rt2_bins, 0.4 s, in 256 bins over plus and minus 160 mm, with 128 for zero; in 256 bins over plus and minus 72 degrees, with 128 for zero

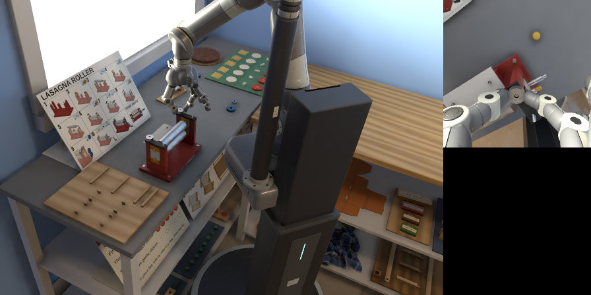R 415 237 1028, 0 2 -100, 11 -99 -2, 19, tips 0 -23 176, 30 101 174, 0 19 178, -30 99 175. Base. Camera -822 657 1870, 71 -35 -62, -38 -92 8

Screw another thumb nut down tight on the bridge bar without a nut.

0 127 128 128 128 128 76 248 128 128 128 128 128 128 128 128 128 128 128 128 128 128 128
